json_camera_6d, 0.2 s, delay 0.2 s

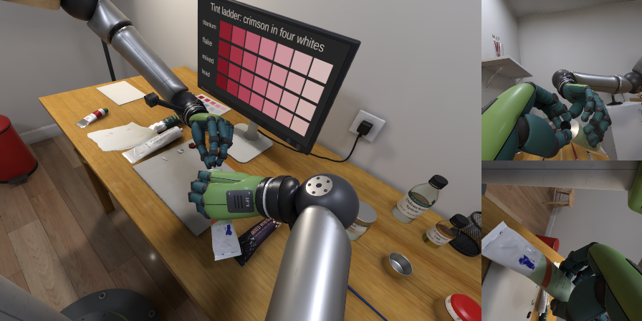R -45 67 441, -27 -7 96, -96 12 -26, 30, tips 11 25 124, 21 70 125, 5 71 125, -12 70 122, -28 69 109. L -60 1 458, 14 94 -31, -65 33 68, 7, tips 14 -37 123, 24 -60 125, 6 -59 125, -10 -43 56, -22 -42 51. Camera 520, 13 -72 -68
{"right": {"position": [-0.045, 0.067, 0.441], "rotation": [0.096, 0.991, 0.097, -0.959, 0.118, -0.256], "gripper": 0.030, "thumb": [0.011, 0.025, 0.124], "index": [0.021, 0.070, 0.125], "middle": [0.005, 0.071, 0.125], "ring": [-0.012, 0.070, 0.122], "little": [-0.028, 0.069, 0.109]}, "left": {"position": [-0.060, 0.001, 0.458], "rotation": [-0.744, -0.108, -0.659, -0.652, 0.327, 0.684], "gripper": 0.007, "thumb": [0.014, -0.037, 0.123], "index": [0.024, -0.060, 0.125], "middle": [0.006, -0.059, 0.125], "ring": [-0.010, -0.043, 0.056], "little": [-0.022, -0.042, 0.051]}}

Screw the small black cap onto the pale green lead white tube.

{"right": {"position": [-0.043, 0.066, 0.441], "rotation": [0.091, 0.992, 0.093, -0.961, 0.112, -0.254], "gripper": 0.015, "thumb": [0.014, 0.040, 0.121], "index": [0.021, 0.061, 0.122], "middle": [0.004, 0.066, 0.123], "ring": [-0.012, 0.064, 0.121], "little": [-0.028, 0.069, 0.109]}, "left": {"position": [-0.058, 0.001, 0.459], "rotation": [-0.994, 0.110, -0.013, 0.026, 0.345, 0.938], "gripper": 0.000, "thumb": [0.017, -0.051, 0.119], "index": [0.022, -0.051, 0.122], "middle": [0.006, -0.053, 0.122], "ring": [-0.010, -0.042, 0.057], "little": [-0.021, -0.041, 0.052]}}
